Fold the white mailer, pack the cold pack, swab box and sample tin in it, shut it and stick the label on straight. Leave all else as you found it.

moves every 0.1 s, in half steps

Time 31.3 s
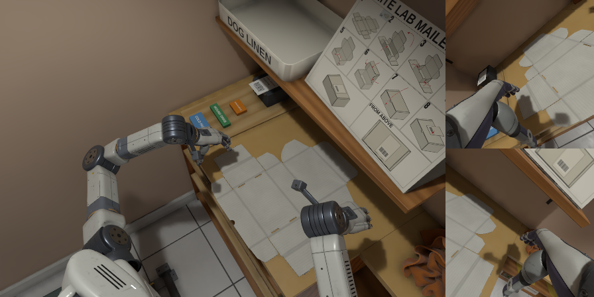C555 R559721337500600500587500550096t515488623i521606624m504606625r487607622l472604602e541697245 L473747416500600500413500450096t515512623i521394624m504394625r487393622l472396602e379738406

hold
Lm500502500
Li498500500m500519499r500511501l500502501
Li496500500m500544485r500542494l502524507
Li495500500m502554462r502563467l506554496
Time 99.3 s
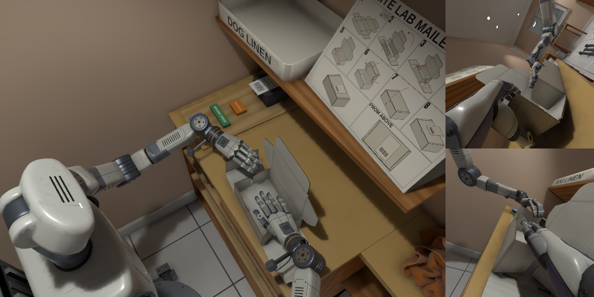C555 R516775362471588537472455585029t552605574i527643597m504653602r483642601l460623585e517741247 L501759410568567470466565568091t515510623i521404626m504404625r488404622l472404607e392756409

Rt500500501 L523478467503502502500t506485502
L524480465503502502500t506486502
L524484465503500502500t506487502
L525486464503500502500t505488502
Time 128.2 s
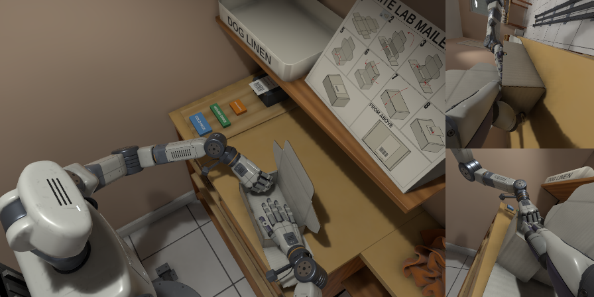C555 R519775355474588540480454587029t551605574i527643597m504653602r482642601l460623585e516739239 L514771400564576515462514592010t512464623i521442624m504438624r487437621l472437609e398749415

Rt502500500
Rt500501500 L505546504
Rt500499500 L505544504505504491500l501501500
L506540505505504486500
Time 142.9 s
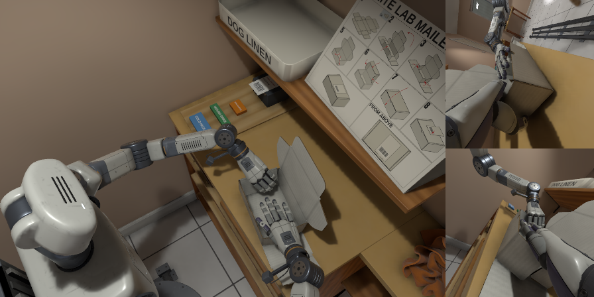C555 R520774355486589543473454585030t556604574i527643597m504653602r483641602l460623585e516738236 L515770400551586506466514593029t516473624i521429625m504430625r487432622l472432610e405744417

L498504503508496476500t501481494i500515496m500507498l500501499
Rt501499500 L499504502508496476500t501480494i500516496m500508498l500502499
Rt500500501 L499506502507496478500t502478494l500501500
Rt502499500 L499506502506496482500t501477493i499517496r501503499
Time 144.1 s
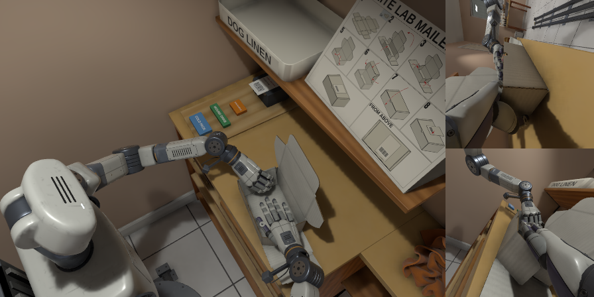C555 R520774355486589543473454585030t554604574i527643597m504653602r483642601l460623585e516738236 L515770400566574513466514593027t516473624i521430625m504432625r488434621l473435609e397749415

R506510515502498501500t503499501 Lt501467486i499522493
R511512519501498506500 Lt500483495i499511497m500505498r500501500
R512512514500498507500t499500500 L504498498t501500500i499500500m500500501r500500499
R511516506498500509500t501500500 L505496496t500502500i500498500m500498500r500498499l500498500
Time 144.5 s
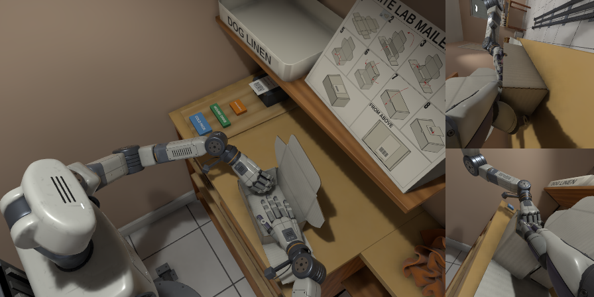C555 R521775358483589543474454585030t557603574i527643597m504653602r483642601l460623585e516740240 L515770400565575513465514593029t517474625i521430625m504431625r488434621l473435609e398749415

R504520501496500512500t501500500 L504492495t499503500i500496500m500496500r500495500l500495500
R498524499497500513500 Lm500496500l500495500
R495524496497498510500t498501501r500499500 Li500498500m500498500
R491524495498498509500t497501501r499503496e496504499 Lt500500499
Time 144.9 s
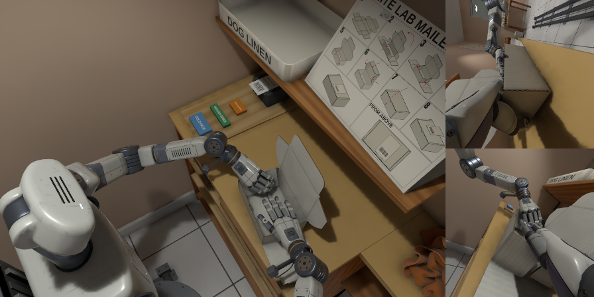C555 R521775358478589541477454586030t558603574i527643597m504653602r483641602l460623585e516740241 L515769400566574514465514593037t516478625i521425625m504427625r488430621l473430609e398749415

R489524494498498509500 L504502501r500499500
R491524495t497501500 Lt500499499
R491524495500500507500
Rr500503496 Lt498500500l500497500
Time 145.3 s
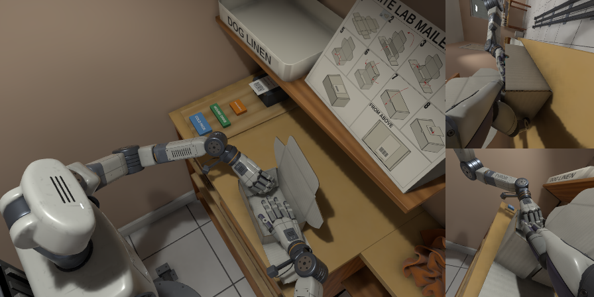C555 R520775357475589539478455587029t554605574i527643597m504653602r482642601l460623585e517739241 L515769399566574514465514593038t517479624i521425625m504428625r488429621l473429609e397749415

Rt501499500 Lt499495500i500503500m500501500r500503500l500501500
Rt502499500 Lt499491499i500505499m500502499l500501500
Lt500493499i500504499
Rt503499500 Lm500502500r500502500l500501500
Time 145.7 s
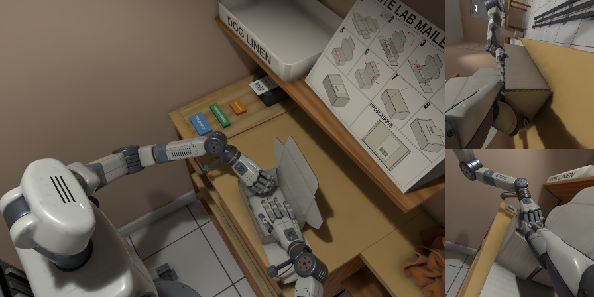C555 R520775357475589539478455587029t553605574i527643597m504653602r483642601l460623585e517739241 L515769400566574514465514593034t516477624i521428625m504429624r488431621l473429609e397749415

Lt500496499
R492524497t503499501
R491522498501498506500t501499501 Lt501497500i499500500m500499500
R490520497500498510500t502499500 Lm500499500
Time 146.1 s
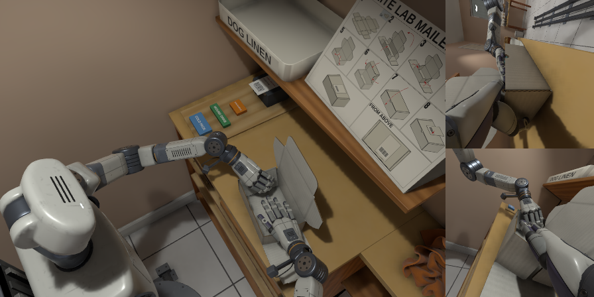C555 R519775357474588539478456587030t554604575i527643597m504653602r483642601l460623585e517739241 L515769400566574514465514593034t516478624i521428625m504430625r488433621l473430609e397749415

R490518497499498512500 Lt501498500
R491518498500500510500 L503502500i500499500
R494518498501500508500t501500500 Lt500498500
Lt500499500
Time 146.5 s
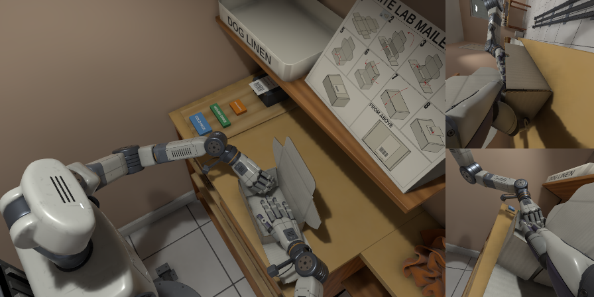C555 R518775357471588538479455587030t556604574i527643597m504653602r483642601l460623585e517739241 L515769400566574514465514593036t516479624i520426625m504430625r488433621l473430609e397749415

Rt501500500
Lm500499500
Rt501499500 Lt499498500
Rt500499500 Lt500490498i500504500m500501500
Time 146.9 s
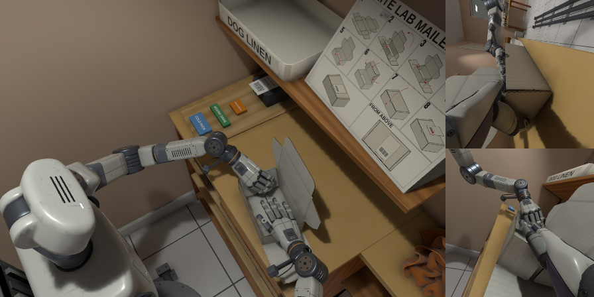C555 R518775357471588538479455587030t556604574i527643597m504653602r483642601l460623585e517739241 L515769399566574514465514593037t516479625i520426625m504429625r488433621l473430609e397749415

Rt501500500 L500504503500498500500t501479495i500510499m500505499
Rt501500500 Lt503466488i500516496m500509497
Rt502500500 L499504502500498500500t504463484i500518495m500509497
Rt499500500 L500504500t505469486i500512496
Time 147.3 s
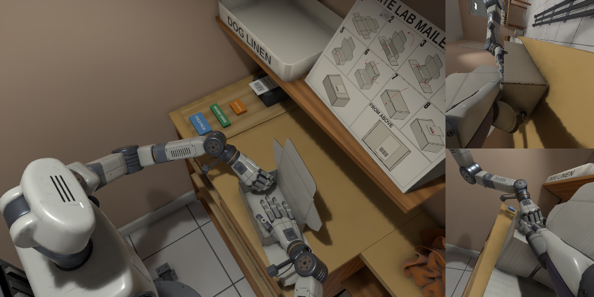C555 R518775357471588538479455587030t558603574i527643597m504653602r483642601l460623585e517739241 L514770401566574515464513592009t516463621i521442622m504438622r488433621l473430609e397749415

Rt500500501 L500502500t504471486i500510497m500507499r500505500l500505500
L500500500t504471486m500506499r500506500l500507500
Rt499500500 L499502502i499509498m500506499r500506500
Rt499501500 L500502503t504470485i499510497m500507498r500505500l500505500
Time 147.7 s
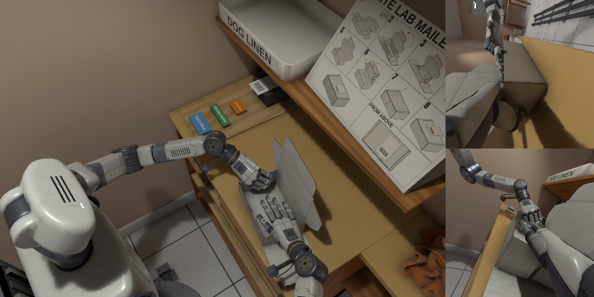C555 R518775357471588538479455587030t556604575i527643597m504653602r483642601l460623585e517739241 L514770402566574516463513592005t516461621i520443623m504441623r488438622l472436610e396749416

L499504504i499511497m501508498r500505498l500503499
L500504507t503473487i500510497r500505498
L500506507t504470484i500512496m501509497r501505498l501503499
Lm500509496l501502500
L500508507t504468484i500513495m500511496
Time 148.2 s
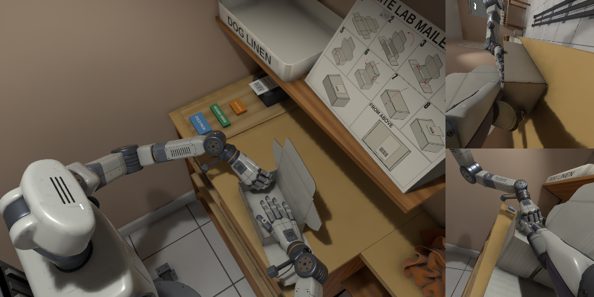C555 R518775357471588538479455587030t557603574i527643597m504653602r483642601l460623585e517739241 L514770402566574515464513592004t516461622i521443624m504441624r488439622l473436610e397748416

Rt498501500 Lr500505498
Rt499500500 L500510507
Rt499501500
Rt501499500 Lm500512495l500503499
Rt501500500
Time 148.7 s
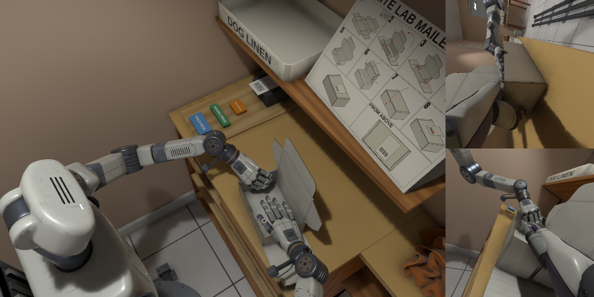C555 R518775357471588538479455587029t555604574i527643597m504653602r483642601l460623585e517739241 L514770402566574515464513592004t516461623i522443624m504441624r487438622l473436610e396749416

hold
Li498513495m501513494
hold
Rt501499500 Lt504472485i499511496m501512494
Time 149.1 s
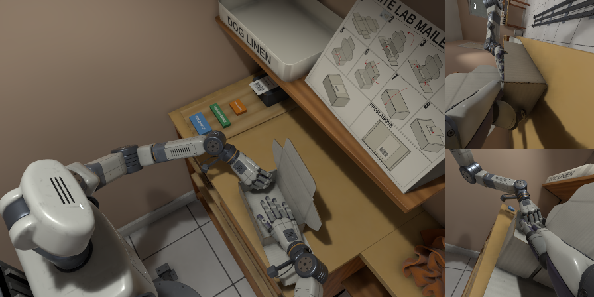C555 R518775357471588538479455587029t556604574i527643597m504653602r483642601l460623585e517739241 L514770402566574515464513592004t516461623i520443624m504441624r487439622l472436609e396748416

L500514503t503478490i500507498m500510495r500504499l501502500
Rt500499500 L500516497t503483493i500504499m500509496
Rt499500500 L500522497t502486495i500503499m500508496r501503499
Rt500500501 L501526498t502488496i500501500r501503499
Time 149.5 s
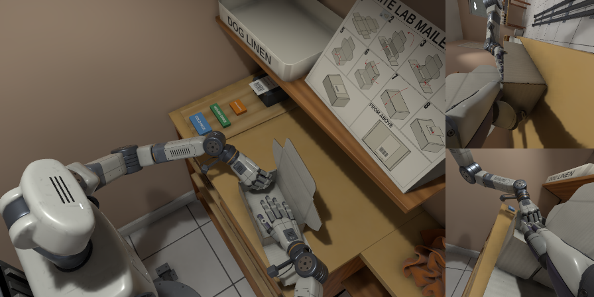C555 R518775357471588538479455587029t554604574i527643597m504653602r483642601l460623585e517739241 L514770401566574515464513592005t515462623i521443624m504442624r488439622l473437610e396749416

L500530500t502490496i500499500m501506497l500501500
Rt499500500 L500534500t503490497r500502499
Rt501500500 L500536500t502490497i500503499m501502500l500502499
L500538500t502491497i500503499
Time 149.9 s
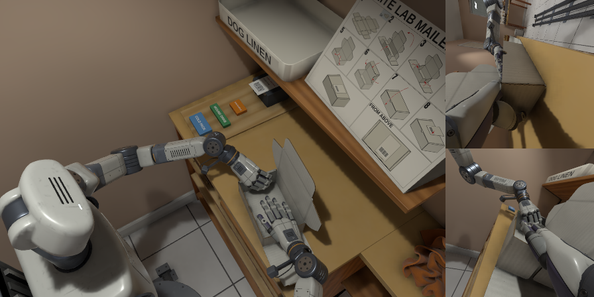C555 R518775357471588538479455587029t555604574i527643597m504653602r483642601l460623585e517739241 L514771401565574515463514592006t513463623i521443624m504442624r488439621l472437609e396749415

L500538500i500502499r500501500
L502538501l501501500
Rt501499500 L502540501t503491498
Li500501500
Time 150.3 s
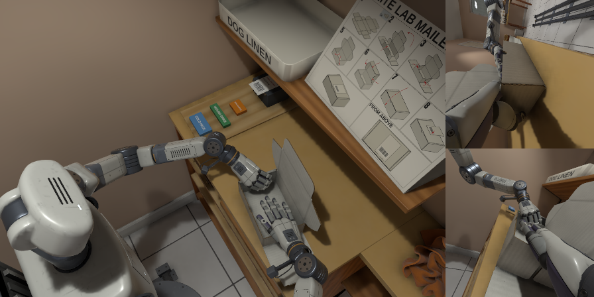C555 R518775356470588538479455587030t555604574i527643597m504653602r483642601l460623585e517739241 L514771401565575515463514592006t513464623i521443623m505442624r488439622l472437609e397749415

hold
Rt500500499
Rt503499500 Lt504491497
hold
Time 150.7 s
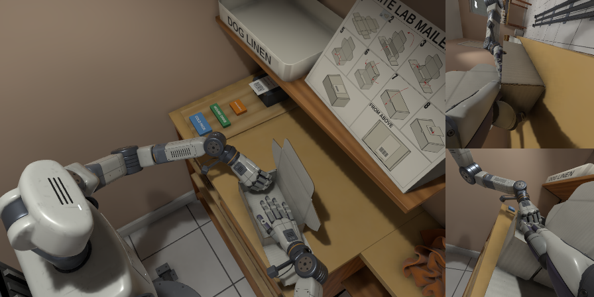C555 R518775356470588538479455587030t556603574i527643597m504653602r483642601l460623585e517739241 L514771401564575515463514592006t512464623i521443624m505442624r488439622l472437609e397749415

hold
Rt501500500
hold
Rt498501500r500499500
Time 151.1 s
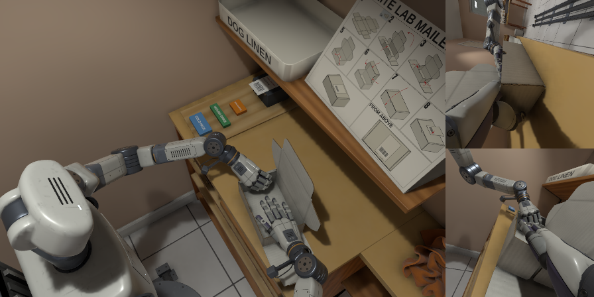C555 R518775356470588538479455587030t558603574i527643597m504653602r483642601l460623585e516739241 L514771401564575515463514592006t512464623i521443624m505442624r488439622l472437609e397749415

R501520506500500503500r500503496 L502530501t502496499i500501500m500501500
R501522511501500498500 L502516501t501500500i500501500m500501500r500501500l499500500
R501520516 L502508501502502497500t500502500i500498500m500498500r500498500l500498500
R498518516502500501500 L502504501502500501500i500497500r500497500l500497500
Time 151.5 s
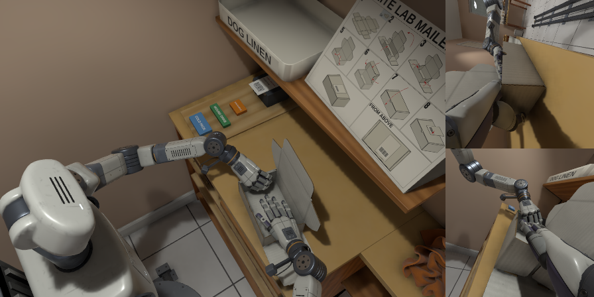C555 R518775358473588538478455587030t556604574i527643597m504653602r483642601l460623585e517740242 L514771401564576515463513592009t512466623i521443624m505441624r488439622l472436609e397749416

R499516514 L504502501501502508500i500498500r500498500l501498500
R499514512 L507502498502502517500t500502500i500497500m500497500r500497500l500497500
R502496501 L511500496501502521500t501507500i500493500m500493500r500494500l500494500
R507466485 L509500495500502526500t502508501i500492501m500493501r500494500
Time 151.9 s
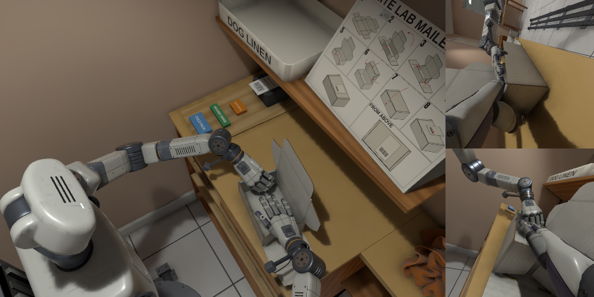C555 R518775360472588538479455587030t557604574i527643597m504653602r483642601l460623585e517740243 L514771400555582515463508593019t513470623i521437624m504435624r487433622l472431609e401746417

R514442463t499500501 L509500495500502526500t502509501i500491501m500492501r500493500l500493500
R519434439t499500500 L506500492502502527500i500494501
R520444422t501500500 L505500491502502524500t501507500i500493500m500494500r500495500l500495500
R523452417t499500500e494454430 L506500492503500522500i500495500
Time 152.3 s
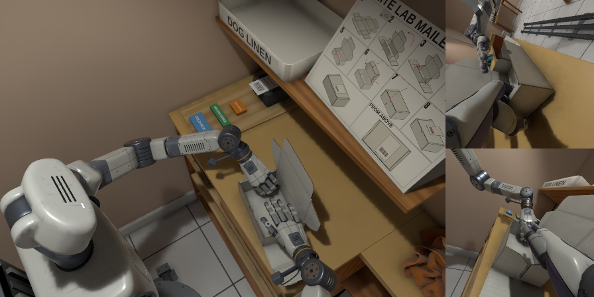C555 R521763348472588539479454587030t556604574i527643597m504653602r483642601l460623585e517733234 L515771399540590515463501593036t514479624i521428625m504428625r487426622l472424609e409742417

R525456418500498500500e492450431 L508502493503500520500t501506500i500494500m500494500r500495500l500495500
R526456417t499500500 L506504492502500517500
R520466432 L504508495501500511500t500503500r500497500l500497500
R509482462 L501512496i500497501
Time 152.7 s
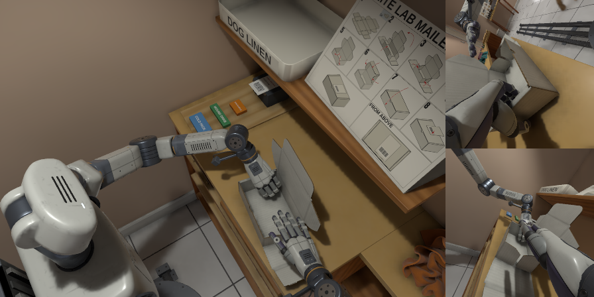C555 R526755333472588539478454586030t555604574i527643597m504653602r483642601l460623585e515724221 L516772398531594516463497593045t515484624i521425625m504423625r487422622l472420609e415739417

R503496490 L501514498500500503500
L500514500i501495501
Li501494501
hold
Li501493501
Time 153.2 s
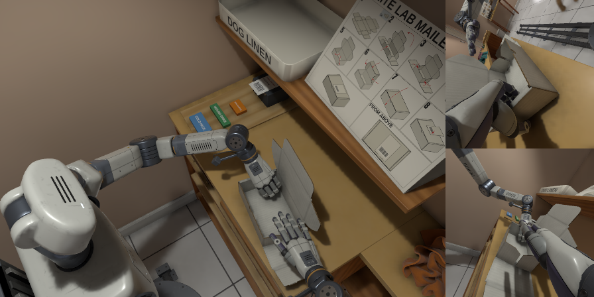C555 R526755333472588539478455586030t555604574i527643597m504653602r483642601l460623585e515724220 L516772398531594515463497593045t515484624i520426625m504423625r487422622l472420609e416739417

Li501492501
Li502492501
R503500500 Li502491501
Li502490501
hold
Li502489501
hold
Rr500499500 Li502489501
Rt501500500r499504495 Li502488501
Rt511492504i499496505m500498502
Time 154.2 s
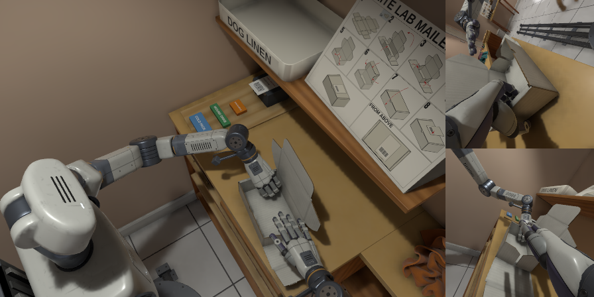C555 R526755333472588539478455586030t555604574i527643597m504653602r483640603l460623585e515723220 L516772398531594515463497593046t515484624i521425625m504423625r487422622l472420609e415739417

Rt523468520i497488512m500487511r501500500l501499501 Li502487501
Rt514438538i495473522m500471519r503485512l503497504
Rt479415545i496473519m500467517r504475517l507491510
Rt441415530m500468511r503474514l510483515
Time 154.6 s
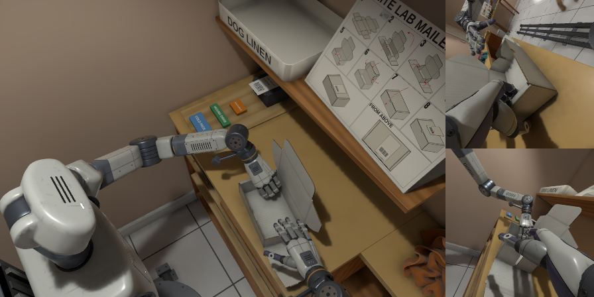C555 R526755333472588539478455586063t571545612i522619618m504626621r485628614l464619590e515723220 L516771398531594515463498593049t515484624i521418626m504423625r487422622l472420609e416739417

Rt446446511i499487506r502483507l507488511
Rt468472498r501491503l504494505 Li502497500
Rt489490497r501494501l502496503 Li502500500
Rt495496499 Li502502500
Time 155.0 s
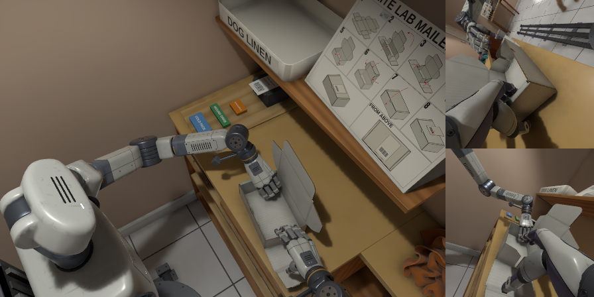C555 R526755333472588539478455586096t517490624i521607624m504607625r487608622l471606601e515723220 L516772397531594514463498593051t515484624i521414626m504423625r487422622l472420609e416739416

Li501504500
Li501505500
R503502500t500501500i500497501m500499500r500497500l500498501 Li501506500
R510500490502500497500t500503501m500496500 Li501507500
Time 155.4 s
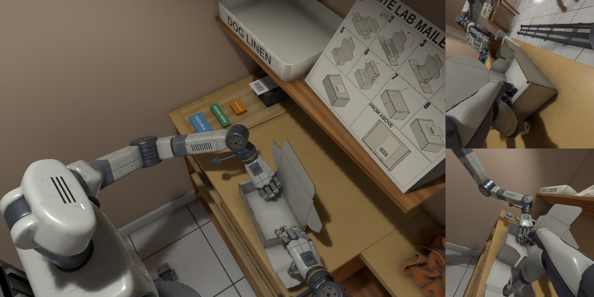C555 R526755333472588539478454586096t515488623i521605624m504606625r488605621l472603603e515723220 L516772397531594514463498593050t515484624i521416625m504423625r487422622l472420609e416739416

R519500479503500492500t500505501i500494501m500495500r500495500l500498501 Li501508500
R522498471506500489500i500496501m500495500 Li501509500
R522498471506500489500t500504501i500497501m499500500r500495500l500496502 Li501510500
R524498473506500489500t500511502i500494501m500498500 Li501511500
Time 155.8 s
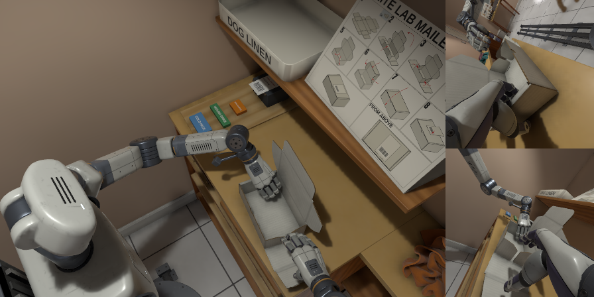C555 R530754327477588543475453585092t515494625i521600626m504602625r488599621l472600605e513721216 L516772397532594514464498593048t515484624i521419625m504423625r487422622l472420609e416739416

R524500473505500491500t500505500i500496500m500495500r500494500l500496502 Li501511500
R524500473505500491500t500502499i500497499m500495500l500496502 Li501508500
R524500473505500491500t500499499i500498499m500495500r500495500l500495502
R525500471506500489500t500502500i500496500m500495500r499496500 Li500503500
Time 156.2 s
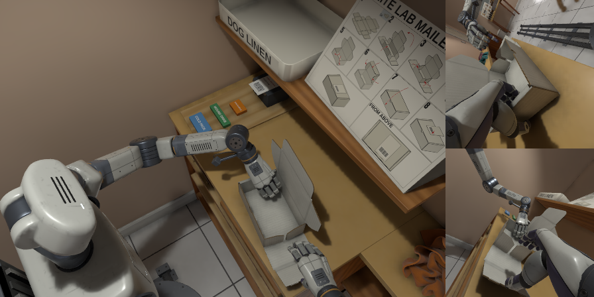C555 R535754322483587546472452583081t515499625i521594625m504596625r488593621l472594607e511719212 L516772397531594515463498593044t515484624i521427625m504423625r487422622l472420609e416739416

R525500471506498489500t500504500i500495500m500495500r499494500l501495502 Li500501500
R523500470506498489500t500504500i500495500m500495500r500496500 Li500499500
R524500473505500491500t500503500i500495500m500495500r500494500l500494501 Li501498501
R521502473505500491500t500503500i500495500m500495500l500496501e492476481 Li501497501
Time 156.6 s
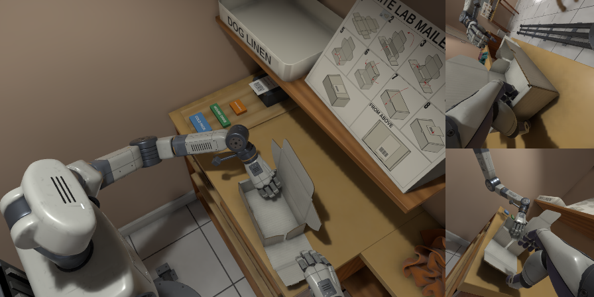C555 R539754316489587549468450581070t515504625i521588625m504589625r487586621l473588609e509716209 L516772397531594515463498593044t515484624i521427625m504423625r487422622l472420609e416739416

R521504473505500491500t500509500i500495500m500495500r500495500l500495500 Li501496501
R518506473505500491500t500503500i500495500m500495500r500496500 Li501495501
R517510475503502492500t500508500i500495500m500495500r500495500l500496500 Li501495501
R514512475500502493500t500503500i500495500m500495500r500496500l500497500 Li501494501
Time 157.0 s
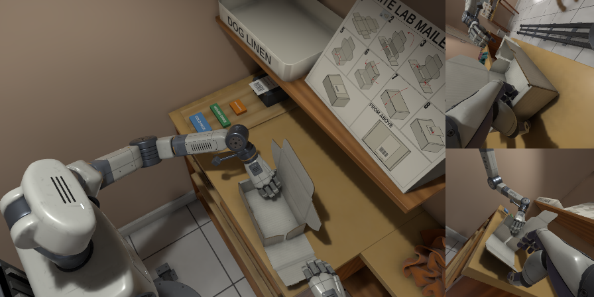C555 R542755311494586551466450580056t515511625i521581625m504583625r487581621l473583609e508712206 L516772397531594515463497593045t515484624i521427625m504423625r487422622l472420609e416739416

R514514475500504493500t500508500i500495500m500495500r500495500l500495500 Li501493501
R510518477502504494500t500503500i500495500m500495500r500495500l500495500 Li501492501
R508520476502504494500t500504500i500495500m500495500r500495500l500495500 Li501492501
R506522479501504496500t500504500i500495500m500495500r500495500l500496500 Li501491501
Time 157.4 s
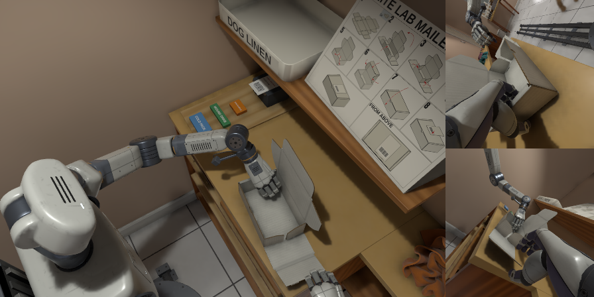C555 R544758306499585552466451580045t515516625i521575625m504577625r487575621l472577609e506709203 L516772398531594515463497593045t515484624i521426625m504423625r487422622l472420609e416739417

R506524482501504496500t500505500i500495500m500495500r500495500l500495500
R504526488501504496500t500505500i500495500m500495500r500495500l500495500e490504493 Li502490501
R503530490501504496500t500505500i500495500m500495500r500495500l500495500e489512494 Li502490501
R500532497500506497500t500505500i500495500m500495500r500496500l500496500e486524495 Li502489501
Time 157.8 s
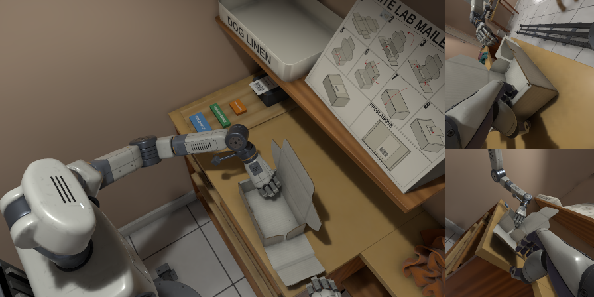C555 R545763304503585553466451580032t515522625i521568625m504570625r487568621l472571609e505709202 L516772398531594515463497593045t515484624i521425625m504423625r487422622l472420609e416739417

R500534503t500506500i500495500m500495500r500495500l500495500e487536500
R497536510500506500500t500506500i500495500m500495500r500495500l500495500e485548503 Li501488500
R497536513t500506500m500495500e487550507
R495528509500504500500t500506498i500497499m500498499 Li501488500
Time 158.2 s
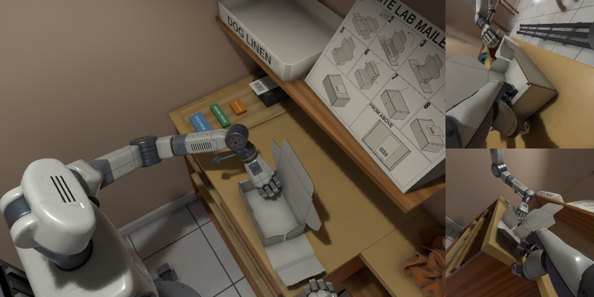C555 R544769306505585553469451582019t515529625i521563625m504564625r487563621l472565609e502717202 L516772398531594515463497593046t515484624i521424625m504423625r487422622l472420609e415739417

R499512504t501512496i500493498m500497498
Rt500501500i500500501m500499500 Li502488501
Ri500502501 Li502488501
Rt499495502
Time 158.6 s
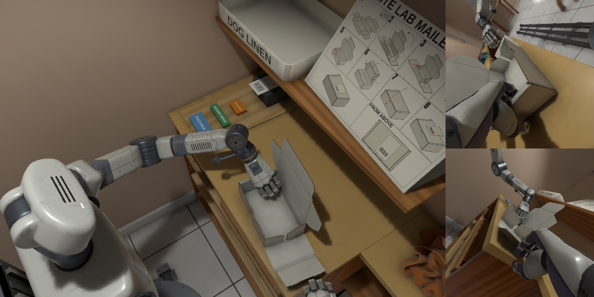C555 R544770306506585553469451582015t515532624i521562626m504563625r487563621l472565609e501718202 L516772398531594515463497593047t515484624i521423625m504423625r487422622l472420609e415739417

R500502507
R495504519
R495504524t500497500i500503500m500503500r500503500l500503500 Li501490501
R495502516 Li501494501
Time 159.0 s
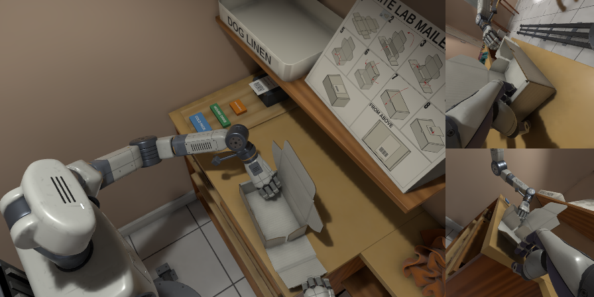C555 R543770309506585553469451582018t515530624i521563625m504562624r487564621l472567609e502720203 L516772397531594515463498593050t515484624i521416626m504423625r487422622l472420609e416739417

R498498509t500495500i500505500m500505500r500505500l500505500 Li501497501
R498496506t500496500i500506500m500507501r500504500 Li501498501
R496490512t500494500i500509500m500510501r500506500l500505500 Li501499500
R494486518i500508500m500510501r500504500 Li501500500
